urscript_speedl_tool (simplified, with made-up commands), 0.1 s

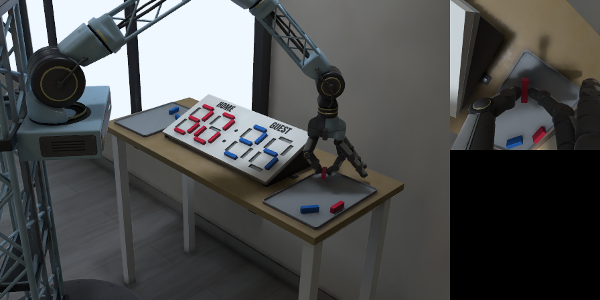R 317 770 1505, 4 100 -1, 97 -4 -25, 10, tips 0 -18 176, 30 115 165, 0 15 178, -30 118 163. Base. Camera 822, 0 43 90, 100 -1 0

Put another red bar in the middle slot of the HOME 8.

speedl(in_tool([0.044, -0.104, -0.191, -0.06, 0.10, -0.39]), a=5)
rq_move(255)
set_thumb([0.000, 0.000, 0.000])
set_index([0.000, 0.000, 0.000])
set_middle([0.000, 0.000, 0.000])
set_ring([0.000, -0.015, 0.009])
set_base([0.000, 0.000, 0.00])
